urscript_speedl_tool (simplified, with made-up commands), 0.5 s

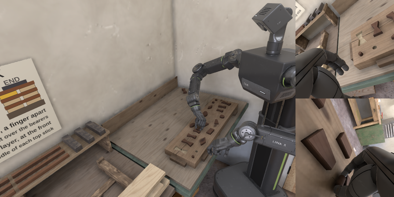R 249 766 937, -35 88 -32, 66 -1 -75, 8, tips 13 26 104, 13 55 105, 5 36 60, -8 34 54, -18 33 49. L 265 682 628, -4 100 2, 94 5 -33, 50, tips 13 -8 104, 20 -70 105, 6 -71 106, -8 -34 55, -18 -33 50. Base. Camera 837, -5 47 88, 99 11 0

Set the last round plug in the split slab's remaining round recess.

right: speedl(in_tool([-0.029, -0.010, -0.025, 0.00, 0.00, 0.00]), a=5)
right: rq_move(255)
right: set_thumb([0.000, 0.000, 0.000])
right: set_index([0.000, 0.000, 0.000])
right: set_middle([0.000, 0.000, -0.008])
right: set_ring([0.000, -0.001, -0.006])
right: set_little([0.000, 0.001, -0.007])
left: speedl(in_tool([0.000, 0.000, 0.000, 0.00, 0.00, 0.00]), a=5)
left: rq_move(98)
left: set_thumb([0.000, 0.000, 0.000])
left: set_index([0.000, 0.000, 0.000])
left: set_middle([0.000, 0.000, 0.000])
left: set_ring([0.000, 0.000, 0.000])
left: set_little([0.000, 0.000, 0.000])
set_base([0.000, 0.000, 0.000])
